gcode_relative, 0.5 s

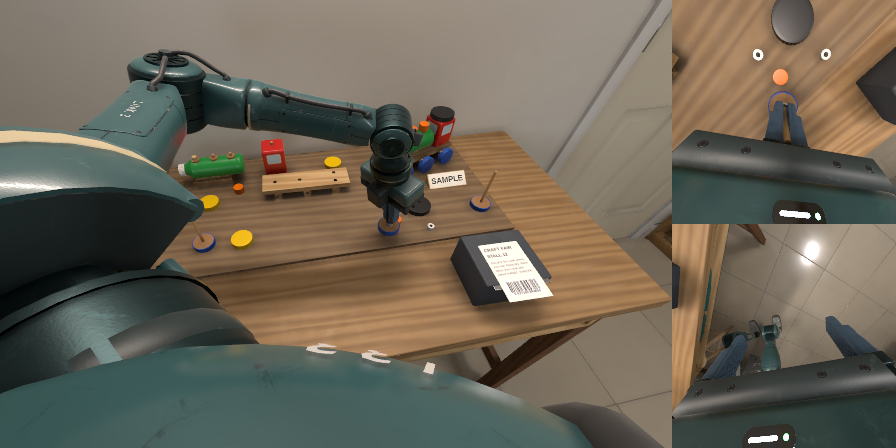R 402 -289 211, 1 -1 -100, 1 -100 1, 110. L 484 237 74, 18 -4 -98, -17 -99 0, 5. Base. Head 40 49. Camera 89 50 527, 51 42 -75, 64 -77 0

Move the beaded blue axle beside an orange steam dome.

T2 G91 G1 X-1.0 Y-4.4 Z-12.8 A0.0 B0.0 C0.0 S0.0
